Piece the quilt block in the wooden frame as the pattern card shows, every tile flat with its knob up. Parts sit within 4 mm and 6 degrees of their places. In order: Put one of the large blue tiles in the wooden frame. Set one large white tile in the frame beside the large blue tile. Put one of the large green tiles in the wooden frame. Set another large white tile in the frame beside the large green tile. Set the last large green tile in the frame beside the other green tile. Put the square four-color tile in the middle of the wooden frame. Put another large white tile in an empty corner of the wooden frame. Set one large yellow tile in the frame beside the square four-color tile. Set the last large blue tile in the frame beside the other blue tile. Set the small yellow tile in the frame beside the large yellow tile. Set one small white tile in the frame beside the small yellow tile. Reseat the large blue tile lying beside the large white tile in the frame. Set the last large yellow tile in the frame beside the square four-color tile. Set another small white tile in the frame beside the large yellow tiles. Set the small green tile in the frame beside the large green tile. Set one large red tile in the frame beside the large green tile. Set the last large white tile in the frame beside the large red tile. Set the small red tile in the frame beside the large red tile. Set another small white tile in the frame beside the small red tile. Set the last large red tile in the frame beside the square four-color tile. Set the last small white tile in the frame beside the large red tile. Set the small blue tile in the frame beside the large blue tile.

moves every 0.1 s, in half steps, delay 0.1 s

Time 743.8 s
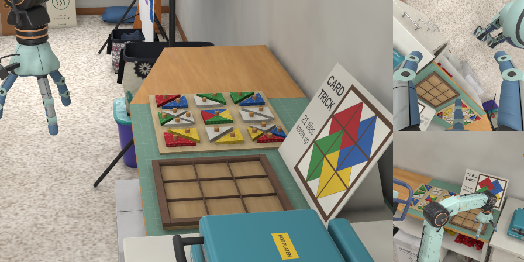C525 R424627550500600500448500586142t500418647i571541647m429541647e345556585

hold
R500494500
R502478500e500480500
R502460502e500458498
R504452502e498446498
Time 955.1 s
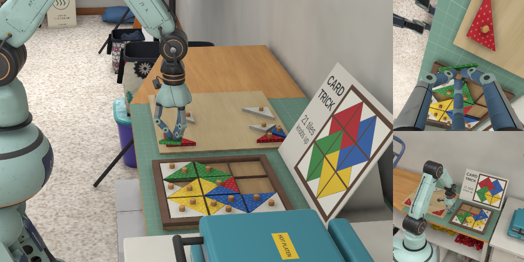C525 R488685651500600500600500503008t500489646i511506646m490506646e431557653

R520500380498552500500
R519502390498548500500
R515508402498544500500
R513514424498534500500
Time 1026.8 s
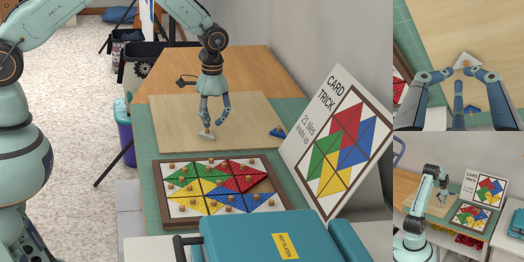C525 R513690686500600499553500584023t500480647i517510646m483509647e447574669

hold
hold
hold
R498498504
R496496508
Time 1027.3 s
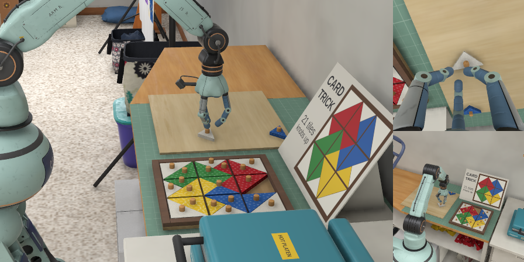C525 R513691686500600500553500584023t500480647i517510646m483509647e447575669

R492496516
R488496522
R490496518
R494496510
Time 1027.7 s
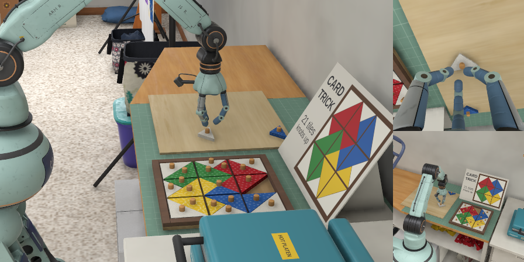C525 R511690690500600499553500585023t500480647i517510646m483509647e446574670

R498500504
R500506500
R500506500
R500504500
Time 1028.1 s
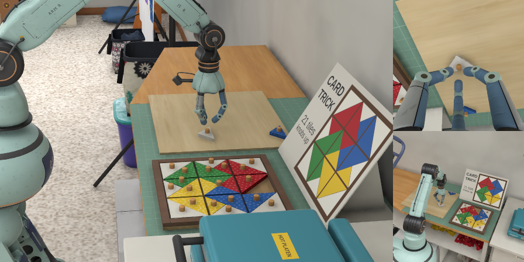C525 R511690691500600499553500584023t500480647i517510646m483509647e446574671

hold
hold
hold
R500510500
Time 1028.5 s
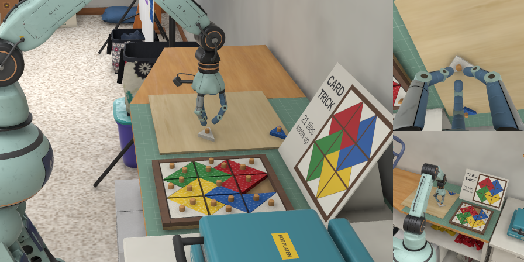C525 R511690691500600500553500584023t500480647i517510646m483509647e446574671

R500518500
R500526500
R500530502
R500526500
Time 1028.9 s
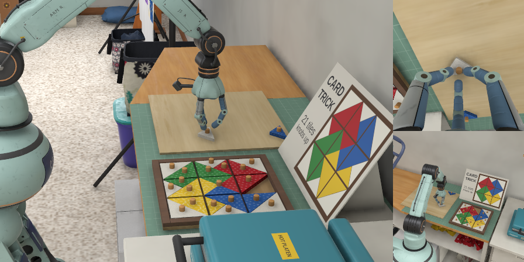C525 R511695691500600499554500584023t500480647i517510646m483509647e447576671

R500518500t500505500i496498500m505498500
hold
Rt500505500i496497500m505497500
Rt500505500i496497500m500500499
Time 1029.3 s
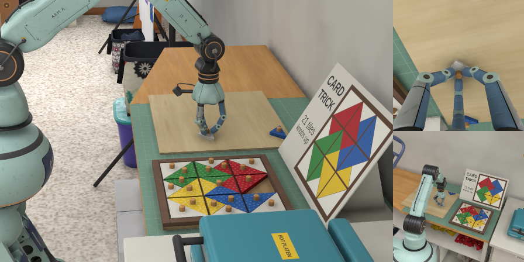C525 R511698691500600499553500584016t500485647i514508647m487508647e449578672

Rt500505500i496497500
Rt500501500i496497500m498501500
Rt500504498i494497497m506496498
Rt500509494i488493492m513492494
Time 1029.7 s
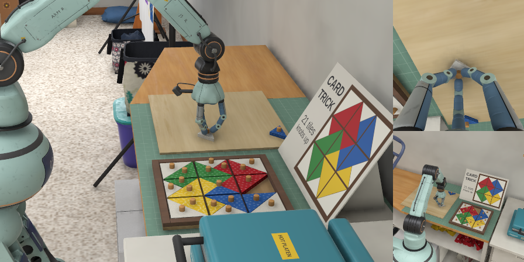C525 R511698691500600500553500584013t500487648i512507648m486508646e449578672

R500502500t500512493i487492491m516491492
Rt500511494i489492492m512493493
R500498500t500510495
R500488500m511493494
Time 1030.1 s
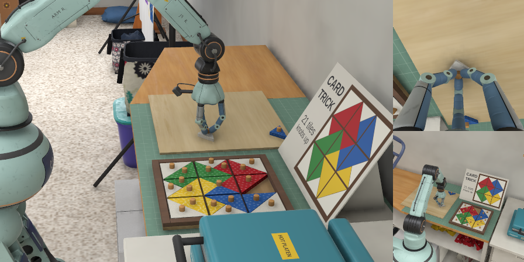C525 R511698691500600500553500584008t500488646i511506646m490506645e449578672

R500474500
R502458496
R506450488
R516456468
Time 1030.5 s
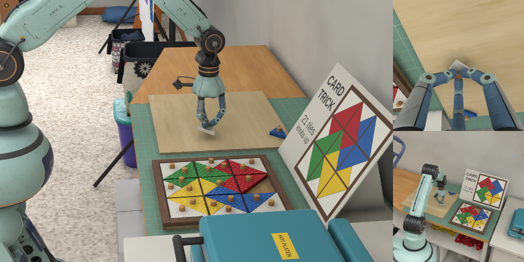C525 R511691691501600500553500585009t500488646i511506646m490506646e447575671

R527466446
R543482419
R551496401500500502500
R557502385
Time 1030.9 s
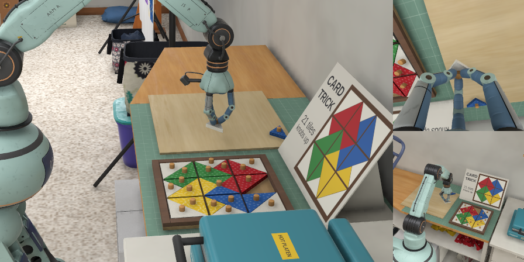C525 R518685677500600500553500585009t500488646i511506646m490506646e447573665

R558500383500502500500
R560500379t500511494i488491492m513492492
R558502383i489491493m512492493
R558502383t500512494i487490492m514491492
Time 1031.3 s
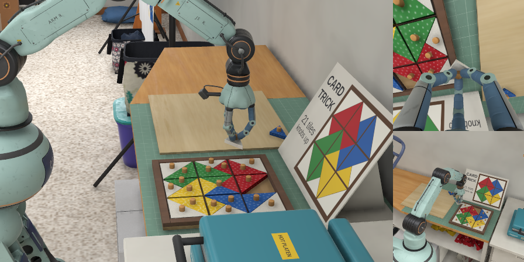C525 R531685651499600501554500584008t500488646i511506646m490506645e454581653

R558502383t500514493i485489490m515490490
R555504391t500515492i484489489m516490490
R549508405
R537514426m515490490
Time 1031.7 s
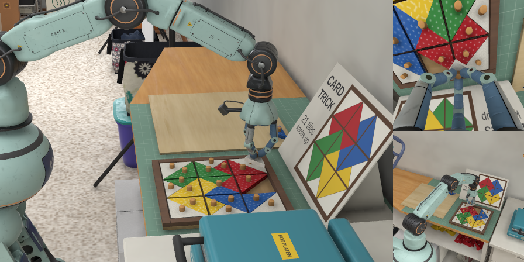C525 R543686626499600501554500584008t500488646i511505646m490506645e461594641

R525520448
R516524472
R508526486t500510495i489493494m510492494
R504520496
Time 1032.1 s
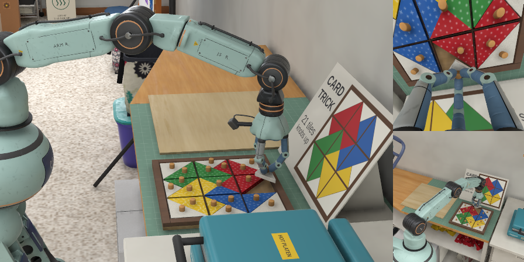C525 R548690617499600500554500584008t500488646i511505646m490506645e465608634

R500512500
R500506502i489492493m510492494
R500504502
hold
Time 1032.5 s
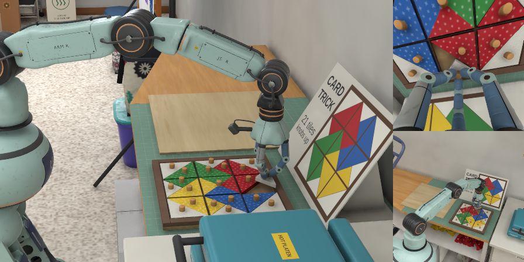C525 R548693616500600500554500584009t500487646i511505646m490506646e465610634

R500500500
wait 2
R502504498500504500500
R502508498
R500510498500502500500
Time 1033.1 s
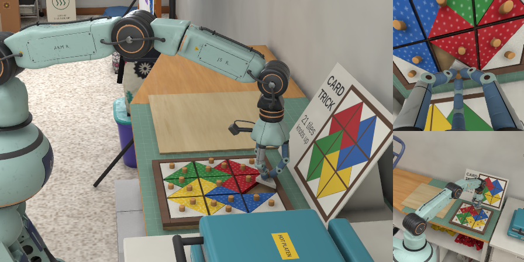C525 R548693616500600500556500583009t500487646i511505646m490506646e466610634

R500510500
R500512500
R500514500
R500512502
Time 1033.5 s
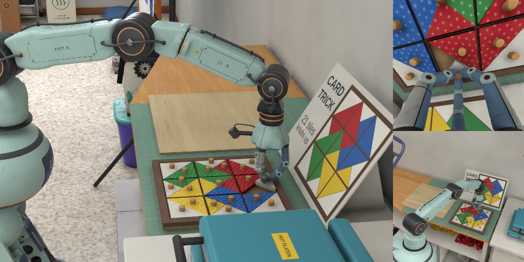C525 R548696616500600500556500583009t500487646i511505646m490506646e466612633

R502510504
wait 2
Rt501509496i491493495m508493495
Rt500503499i497498499m503498499
R500500500t500499500i501501500m499501500
Rt500497500i503502500m497502500
